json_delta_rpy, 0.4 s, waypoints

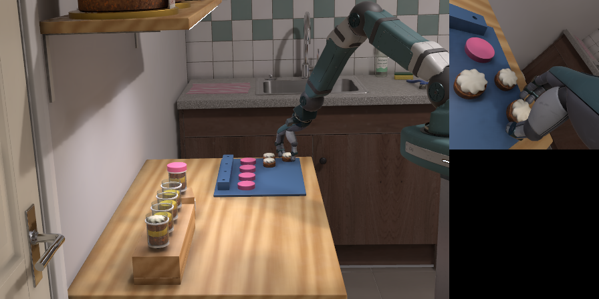R 151 -651 27, 0 0 -100, 12 -99 0, 48, tips 15 15 124, 21 79 125, 4 79 125. Base. Camera 1238 1236 643, -40 -88 -26, -91 42 -3

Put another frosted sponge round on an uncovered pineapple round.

{"arm": {"position": {"x": 0.0, "y": -0.1, "z": -2.1}, "grip": 0.39, "thumb": {"thumb_x": 0.0, "thumb_y": 6.0, "thumb_z": 0.0}, "index": {"index_x": 0.0, "index_y": -8.0, "index_z": 0.0}, "middle": {"middle_x": 0.0, "middle_y": -7.5, "middle_z": 0.0}}, "base": {"forward": 0.1, "left": 0.0, "turn_left": 0.0}}
